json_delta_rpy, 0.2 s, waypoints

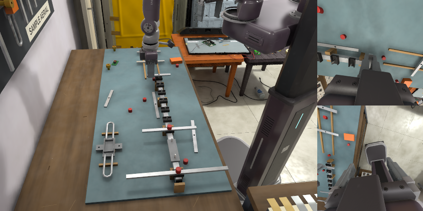R 344 68 260, 0 0 -100, 0 -100 0, 94. L 285 422 82, -1 -1 -100, 90 -43 0, 11. Base. Camera -537 903 667, 66 -42 -63, -53 -85 2

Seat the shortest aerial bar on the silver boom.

{"right": {"position": {"x": 0.1, "y": -0.3, "z": -0.1}, "rotation": {"roll": 0.1, "pitch": 0.0, "yaw": 0.0}}, "left": {"position": {"x": 0.0, "y": 0.3, "z": -9.1}, "grip": 0.00}}
